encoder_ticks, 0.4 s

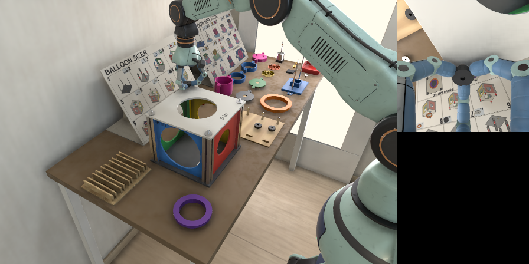R joints 19 48 57 2 68 -54, 606 -210 197, 0 -1 -100, 82 57 0, 22, tips 0 -19 132, 17 9 132, -15 10 132. Torso joints 280. Base. Camera 101 562 690, 41 -68 -60, -86 -51 0
2261,2600,2694,2074,2817,1429,22,0,-19,132,17,9,132,-15,10,132,280,0,0,2048

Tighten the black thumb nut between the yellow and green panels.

2262,2597,2699,2077,2811,1738,7,0,-15,130,9,7,128,-11,4,129,280,0,0,2048
